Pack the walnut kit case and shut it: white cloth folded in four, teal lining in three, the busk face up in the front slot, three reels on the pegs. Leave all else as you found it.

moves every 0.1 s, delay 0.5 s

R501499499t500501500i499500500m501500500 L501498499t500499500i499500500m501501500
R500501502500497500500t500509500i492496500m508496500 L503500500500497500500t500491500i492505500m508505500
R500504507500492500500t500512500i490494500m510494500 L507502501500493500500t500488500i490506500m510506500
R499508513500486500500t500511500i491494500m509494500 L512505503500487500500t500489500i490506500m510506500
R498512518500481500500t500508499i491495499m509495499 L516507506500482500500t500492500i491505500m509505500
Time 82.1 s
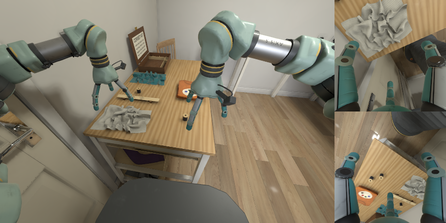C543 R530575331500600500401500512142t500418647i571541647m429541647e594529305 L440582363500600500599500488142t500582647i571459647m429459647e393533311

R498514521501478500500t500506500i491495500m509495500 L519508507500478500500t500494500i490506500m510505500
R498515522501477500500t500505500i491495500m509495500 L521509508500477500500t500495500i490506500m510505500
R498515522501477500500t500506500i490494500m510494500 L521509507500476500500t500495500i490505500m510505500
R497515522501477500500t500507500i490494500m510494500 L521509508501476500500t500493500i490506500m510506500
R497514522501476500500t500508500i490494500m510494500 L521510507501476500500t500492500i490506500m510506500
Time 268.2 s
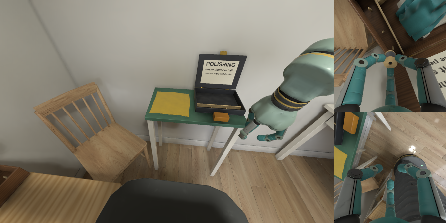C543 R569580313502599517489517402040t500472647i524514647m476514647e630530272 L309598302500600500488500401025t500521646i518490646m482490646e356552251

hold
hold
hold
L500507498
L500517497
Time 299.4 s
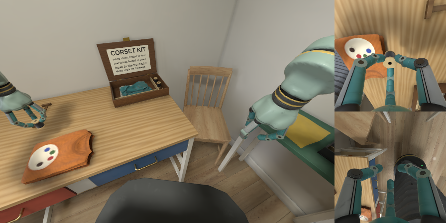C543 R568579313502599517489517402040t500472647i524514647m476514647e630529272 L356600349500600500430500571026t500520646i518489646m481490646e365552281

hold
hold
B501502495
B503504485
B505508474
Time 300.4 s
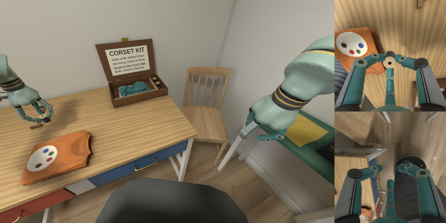C543 R568579313502598517489517402040t500472647i524514647m476514647e630529271 L358599353500600500431500572026t500520646i519490646m482489646e366552286

R501499499 B516522423
B517523419
B517524416
B518524415
B518524415
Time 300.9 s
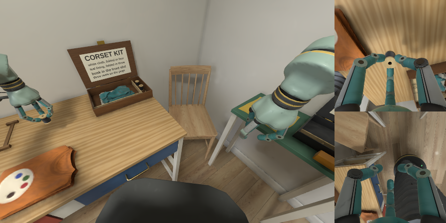C543 R568579313502598517489517402040t500472647i524514647m476514647e630529270 L358600353500600500431500572026t500520646i519490646m482489646e367552288

B518523417
B516523420
B516521425
B514520431
B513517439
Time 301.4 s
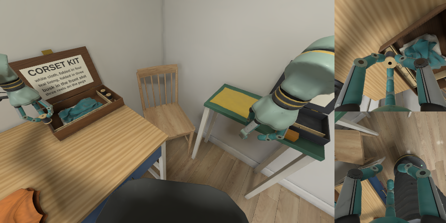C543 R568579313502598517489517402040t500472647i524514647m476514647e631529269 L358600353500600500431500572026t500520646i519490646m482489646e367552289

B510515448
Li485508493 B509512457
B506510467
B504506478
B502503490
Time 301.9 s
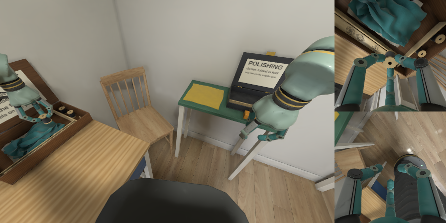C543 R569579313502599517489517402040t500472647i524514647m476514647e630529272 L358600353500600500431500572026t500520646i519490646m481489646e366552283

hold
hold
hold
hold
L500508496
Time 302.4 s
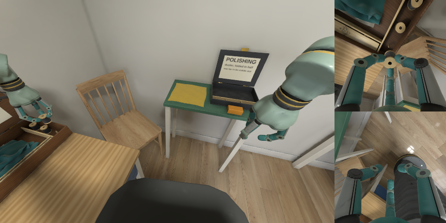C543 R569579312502599517489517402040t500472647i524514647m476514647e630529271 L358600353500600500431500572026t500520646i518489646m481490646e366552283

L500517494500499500500
L499527491
L499530491
L500529493
L501524495
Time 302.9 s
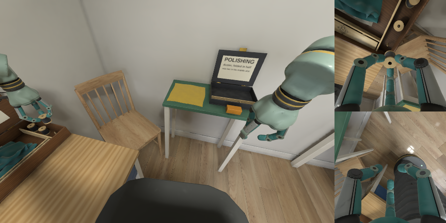C543 R568579313502598517489517402040t500472647i524514647m476514647e630529272 L358600353500600500431500572026t500520646i518489646m481490646e366553283

L501514498
hold
L501500499
hold
hold
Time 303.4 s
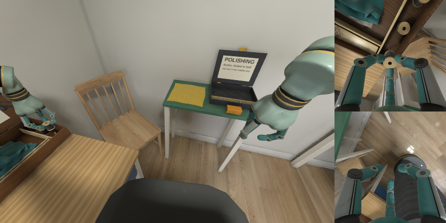C543 R568579313502599517489517402040t500472647i524514647m476514647e630529272 L357612350500600500430500572026t500520646i518489646m481490646e364557280

L501499499i486510492
L501502499
L501504499
L501505498
L501505498
L500505498
L500505499
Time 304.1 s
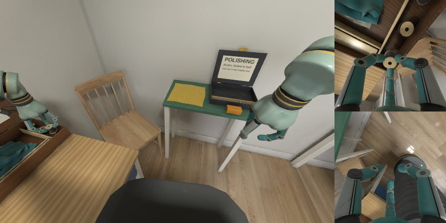C543 R568579313502599517489517402040t500472647i524514647m476514647e630529272 L357615350500600500430500572026t500520646i518489646m481490646e364558280

L501505499
L501506499
L501506499
L501505499
L501504499
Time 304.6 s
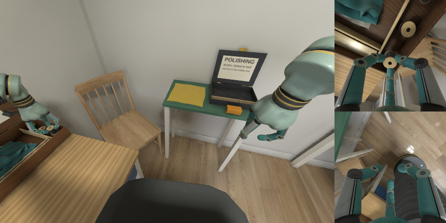C543 R568579313502599517489517402040t500472647i524514647m476514647e630529272 L357618350500600500430500572026t500520646i518490646m481490646e364559279

L501502499
hold
hold
hold
Lt500492497i490506496m510505496
